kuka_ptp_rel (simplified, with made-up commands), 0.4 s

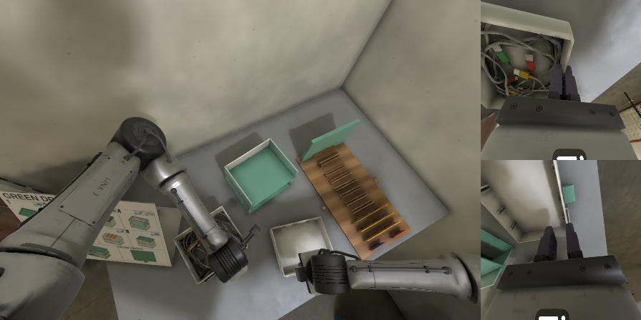R joints 70 41 -127 133 41 -69 -11, 246 -174 113, 0 0 -100, -88 -47 0, 19. L joints 66 15 -126 126 44 -74 88, 208 44 97, 0 0 -100, -61 -79 0, 3. Torso joints 589. Base. Head 17 66. Camera 217 18 815, 39 12 -91, 30 -95 0

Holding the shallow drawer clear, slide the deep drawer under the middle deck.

R: PTP_REL {A1 -4.32, A2 1.29, A3 1.14, A4 -2.98, A5 -2.78, A6 1.05, A7 -3.74}
L: PTP_REL {A1 -0.04, A2 -0.06, A3 0.01, A4 -0.08, A5 -0.01, A6 0.02, A7 0.00}
L: GRIP(0.4)
